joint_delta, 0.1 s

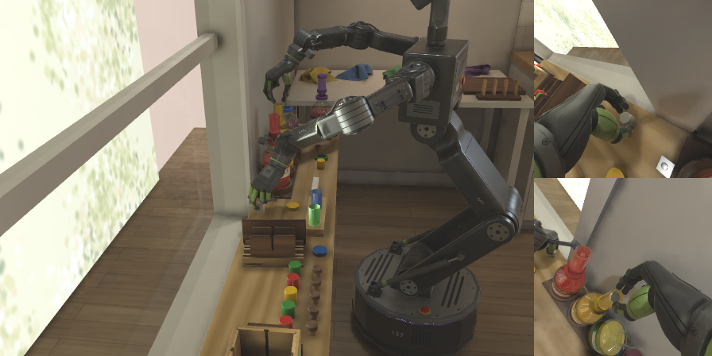R joints 104 -16 -90 56 -97 61 -147, 503 254 305, 2 2 -100, 71 70 3, 22, tips 15 25 125, 24 63 125, 6 62 126, -10 43 56, -22 42 51. L joints 82 78 -112 99 41 -66 121, 432 533 37, 13 -4 -99, -25 -97 0, 30, tips 15 -24 125, 23 -69 126, 6 -69 125, -10 -41 66, -21 -39 60. Torso joints 385. Base. Camera -291 1777 825, 44 -79 -44, -88 -47 -4

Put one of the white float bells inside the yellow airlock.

R507499506495506507494546t500475499i500527500m500529499r500497504l501497503 L500500500501499500500491t500495500i500506500m500505500r500500500l500500500 B500500500
